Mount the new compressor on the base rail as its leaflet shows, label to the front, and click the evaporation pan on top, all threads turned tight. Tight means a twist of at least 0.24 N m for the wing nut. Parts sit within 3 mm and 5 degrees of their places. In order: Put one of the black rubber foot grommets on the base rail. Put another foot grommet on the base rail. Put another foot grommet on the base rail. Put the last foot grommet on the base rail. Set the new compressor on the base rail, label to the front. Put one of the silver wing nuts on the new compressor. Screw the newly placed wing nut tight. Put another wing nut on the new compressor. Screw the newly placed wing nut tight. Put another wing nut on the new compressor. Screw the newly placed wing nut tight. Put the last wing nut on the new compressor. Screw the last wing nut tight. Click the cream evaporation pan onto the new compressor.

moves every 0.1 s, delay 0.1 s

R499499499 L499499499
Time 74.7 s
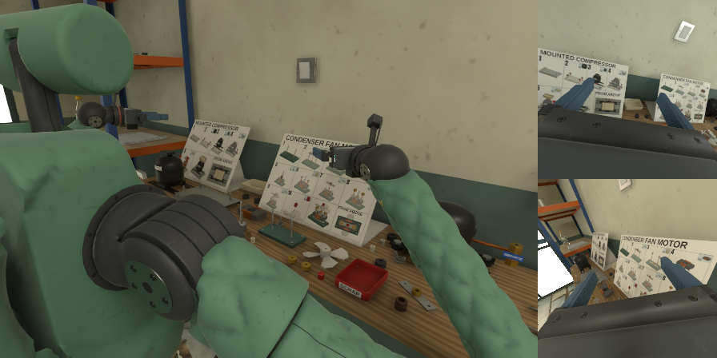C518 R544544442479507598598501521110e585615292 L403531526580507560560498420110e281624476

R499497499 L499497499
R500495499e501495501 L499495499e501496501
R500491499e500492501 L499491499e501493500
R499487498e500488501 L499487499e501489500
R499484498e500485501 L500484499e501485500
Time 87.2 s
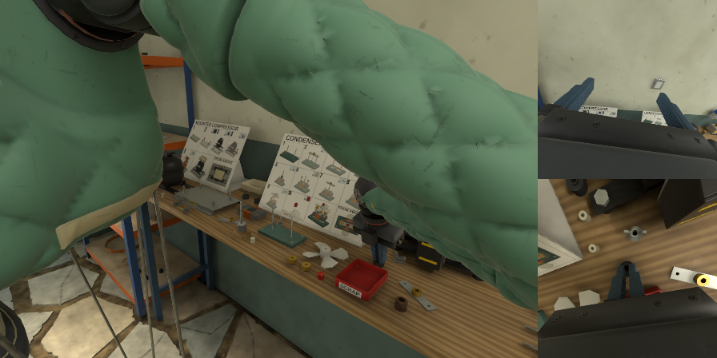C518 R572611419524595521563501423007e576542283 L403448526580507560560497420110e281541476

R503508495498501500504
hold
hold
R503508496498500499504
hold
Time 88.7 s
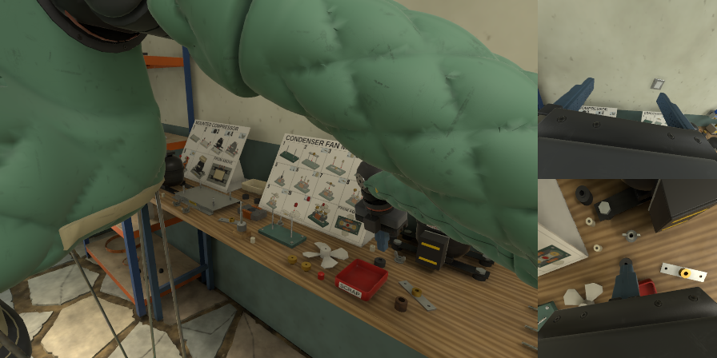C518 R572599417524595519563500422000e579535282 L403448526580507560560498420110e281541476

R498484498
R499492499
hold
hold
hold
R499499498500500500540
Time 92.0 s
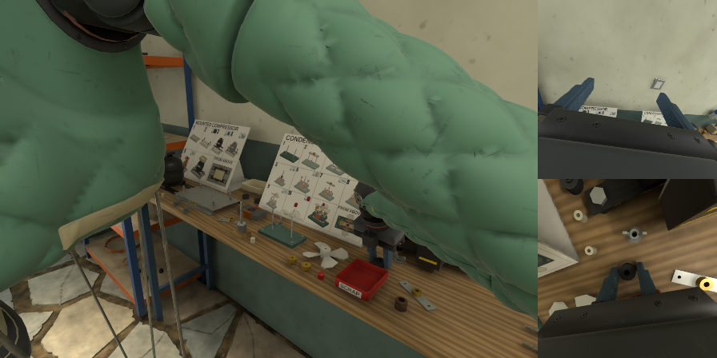C518 R573614419524595520563500422031e575543284 L403448526580507560560498420110e281541476

hold
R500499499500500500494
hold
R499498499
R499491499
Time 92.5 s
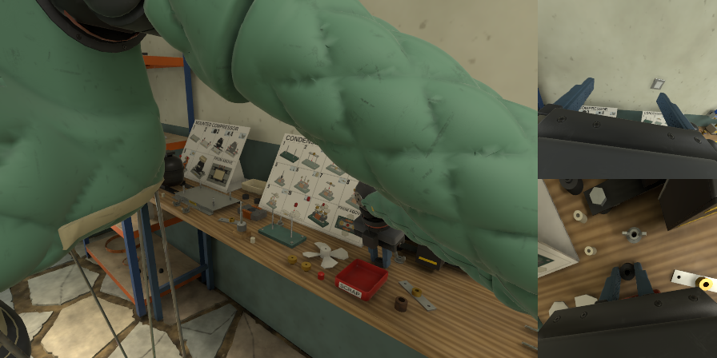C518 R573614419524595519563500422025e575543284 L403448526580507560560498420110e281541476

R499484499500500500494e506494503
R499478499
R498474498
R497472497
R497473497
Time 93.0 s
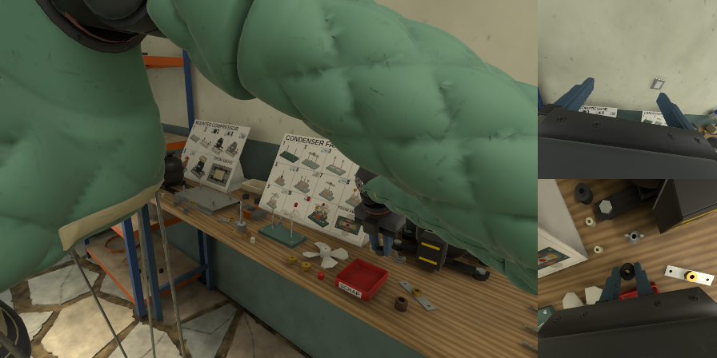C518 R572602418524595519563500422024e579537284 L403448526580507560560498420110e281541476

R497478497
R498483498
R500491498
hold
R499499499
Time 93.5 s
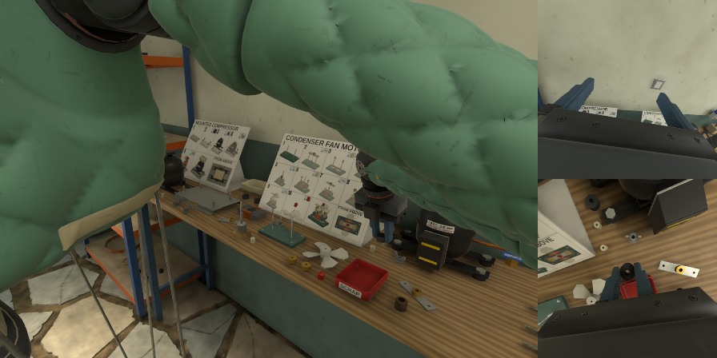C518 R571595418524595519563500422024e581534283 L403448526580507560560498420110e281541476

hold
R498499501
R492499506500499500500
R484498513500497500500
R475498522500495499500
R467499529500493500500
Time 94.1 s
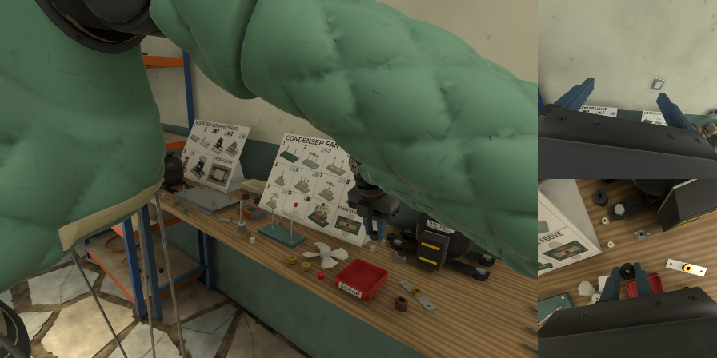C518 R565595423523595520566500425024e579541289 L403448526580507560560498420110e281541476

R463499533500492500500
R462498534501491500500
R461498534501490500500
R460499535501490500500
R461499534500490500500
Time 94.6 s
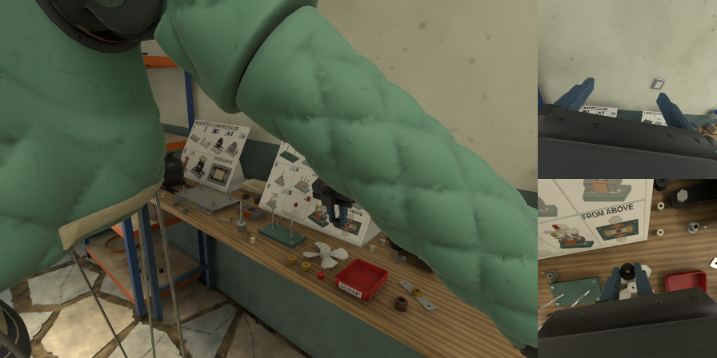C518 R544595443519595524578500438024e572560311 L403448526580507560560497420110e281541476

R461498534500489500500
R461498535500489501500
R461499535500489501500
R462499533501489500500
R461499534501489500500
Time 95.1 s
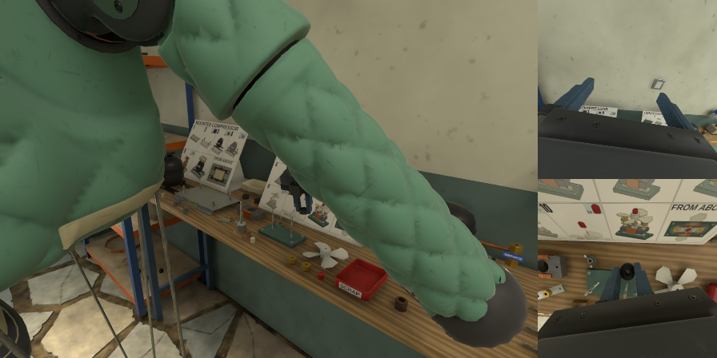C518 R522595463514595527590500456024e565571336 L403448526580507560560497420110e281541476

R461499533501489500500
R462499533500488500500
R462499534500488501500
R461499535501489501500
R461499534501490500500e493493549
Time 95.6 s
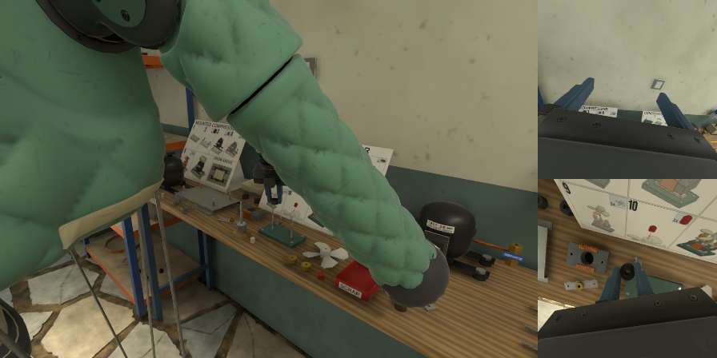C518 R500596482507595530597500476024e556576360 L403448526580507560560497420110e281540476

R461499533500490500500e495489550
R463499533500489501500
R462499533500490501500
R462498533501491500500
R461499533501491500500
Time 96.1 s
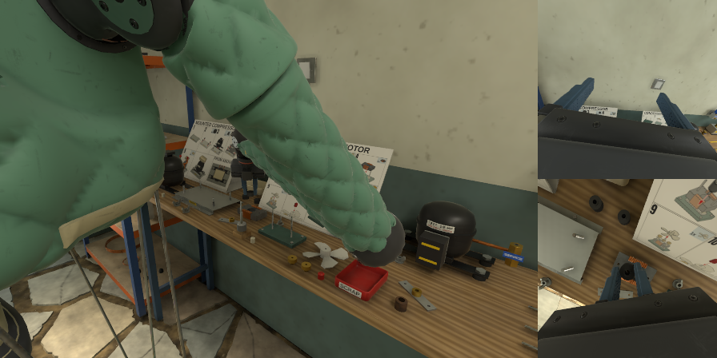C518 R479596502502595530600500495024e548573384 L403448526580507560560497420110e281540476

R464499531501492500500
R468499528501494500500
R475499521500496501500
R484498513
R493498505501499500500
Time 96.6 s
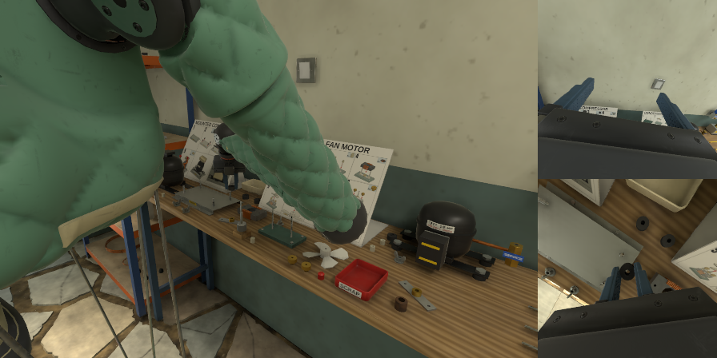C518 R463596516498595530600500505024e538572400 L403448526580507560560497420110e281540476

hold
R500498499
hold
R500499500
R500502506e491501506
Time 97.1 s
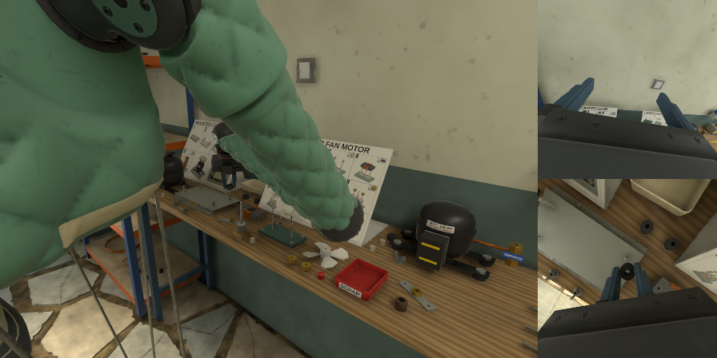C518 R463596516499595531600500505024e537572400 L403448526580507560560497420110e281540476

R499506511e489501510
R499509511
R500510508
R500509503
R500509499
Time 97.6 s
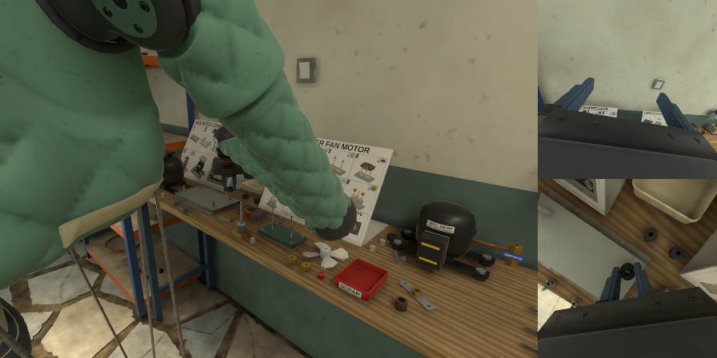C518 R462602522499595531600500505024e534572402 L403448526580507560560497420110e281540476

R500511498
R500513499
R501515499
R501513499
R500507499
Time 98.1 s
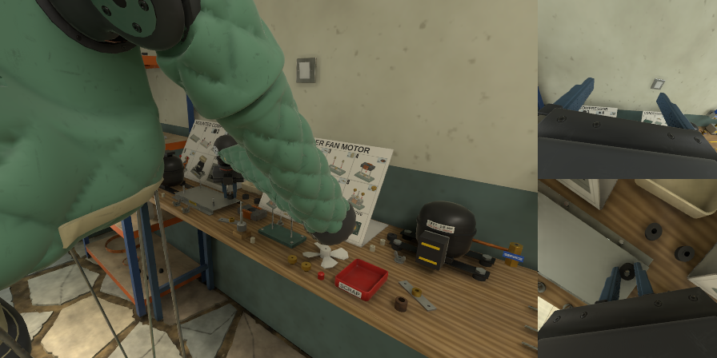C518 R462610521499595531600500505025e533574400 L403448526580507560560497420110e281540476

hold
R500499499500500500504
hold
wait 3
R501499499500500500516
hold
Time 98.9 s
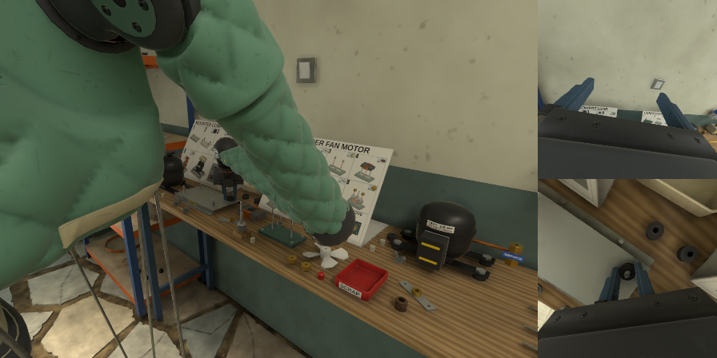C518 R462610522499595531600500505042e533574400 L403448526580507560560497420110e281540476

R500498498
hold
R501493498
R502484498
R505476496
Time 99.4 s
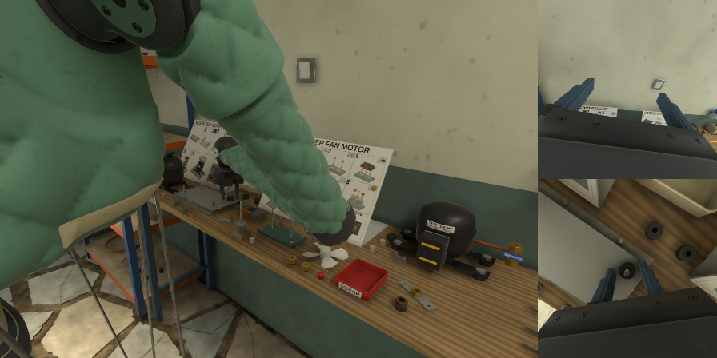C518 R463607521499595531600500505042e534574401 L403448526580507560560497420110e281540476

R510473491
R519476483
R526483475499498500500e520497483
R533487470498495500500
R536488467498494500500
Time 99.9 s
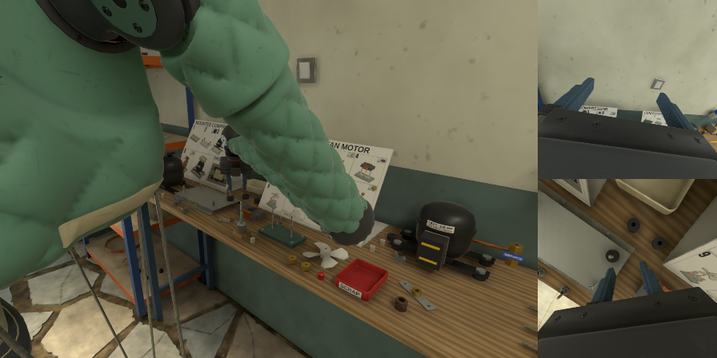C518 R474597511498595530600500509042e545571393 L403448526580507559560498420110e281540476

R538489466498494500497
R538489466498493500497
R538488466497493500500
R537487466497493500500
R538486466498492500500e528484469
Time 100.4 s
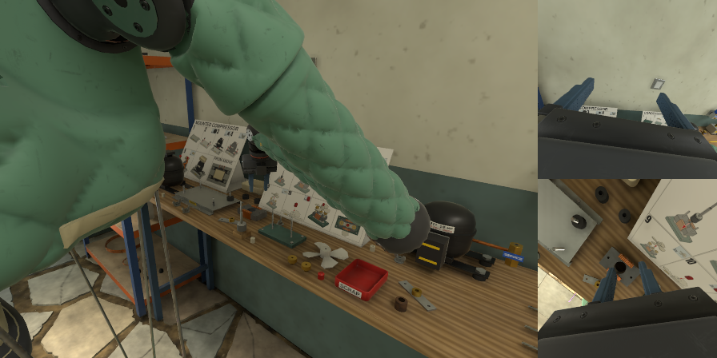C518 R495591493495597525598500521039e564563375 L403448526580507560560497420110e281540476

R538485466498492499500e527483468
R537485466497492499500
R537483466497492499500
R536483466497492499497
R536482467497492499500
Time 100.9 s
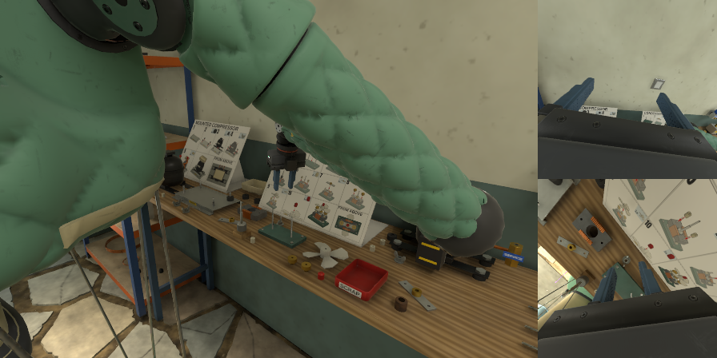C518 R515582474493598520593499536036e580551355 L403448526580507560560497420110e281541476

R537481467497492500500
R538481467497491499500
R540482468498491499500
R539484471498492499500
R542486474497492499497
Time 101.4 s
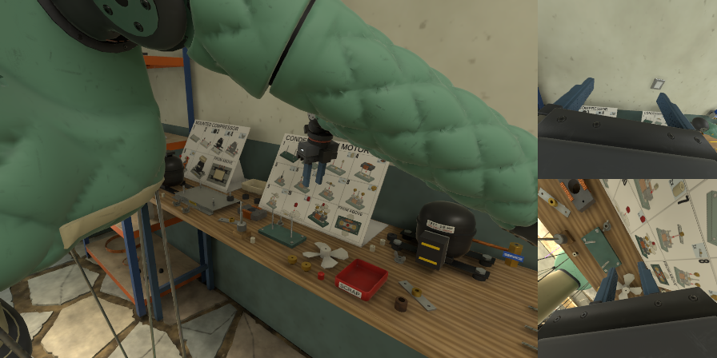C518 R536573457492599515586500551036e592535335 L403448526580507560560498420110e281541475

R545488476497492499497
R547490479498492499500
R548492482498492498500
R549494485498493498500
R550496488498493499500
